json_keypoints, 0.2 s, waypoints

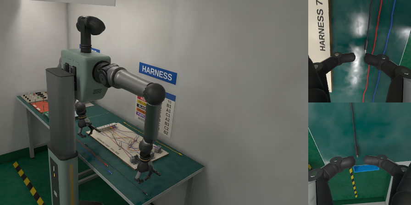R 144 -490 68, 3 -1 -100, 100 0 3, 13, tips 0 -16 129, 23 103 129, 0 14 131, -23 103 129. L 141 160 67, 10 -23 -97, -99 -3 -10, 13, tips 0 16 129, 23 -100 131, 0 -15 131, -23 -103 129. Base. Camera -666 -1316 977, 67 66 -34, 72 -68 9
{"right": {"points": [139.8, -489.2, 188.2, 127.5, -490.0, 67.7, 160.3, -490.1, 68.8], "thumb": [0.0, -16.3, 128.6], "index": [23.0, 102.7, 129.1], "middle": [0.0, 14.2, 130.6], "ring": [-23.0, 102.6, 129.3]}, "left": {"points": [129.0, 187.4, 183.3, 124.9, 159.6, 65.5, 158.0, 160.5, 68.8], "thumb": [0.0, 16.3, 129.0], "index": [23.0, -100.2, 131.4], "middle": [0.0, -14.7, 130.8], "ring": [-23.0, -102.6, 128.9]}, "base": [0.0, 0.0, 0.000]}

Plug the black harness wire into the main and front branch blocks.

{"right": {"points": [132.0, -498.6, 174.1, 119.3, -499.7, 53.6, 152.3, -499.8, 54.7], "thumb": [0.0, -17.3, 129.0], "index": [23.0, 102.6, 129.4], "middle": [0.0, 14.6, 130.7], "ring": [-23.0, 102.8, 129.2]}, "left": {"points": [117.0, 174.1, 171.9, 113.7, 150.6, 53.1, 147.8, 151.5, 56.9], "thumb": [0.0, 16.2, 129.0], "index": [23.0, -102.0, 129.7], "middle": [0.0, -14.5, 131.0], "ring": [-23.0, -102.0, 129.7]}, "base": [-0.8, 0.2, 0.000]}
